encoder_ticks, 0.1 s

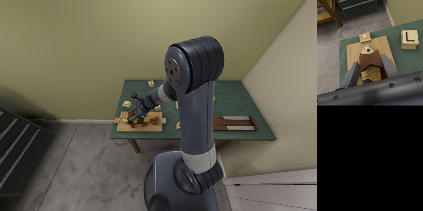R joints -27 34 110 -106 -39 -126, 373 312 78, 0 68 -73, 100 2 2, 51. Torso joints 517. Base. Camera 14 153 673, 58 -1 -81, -1 -100 0
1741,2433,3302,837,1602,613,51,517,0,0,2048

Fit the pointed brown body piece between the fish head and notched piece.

1737,2441,3304,835,1592,609,38,517,0,0,2048
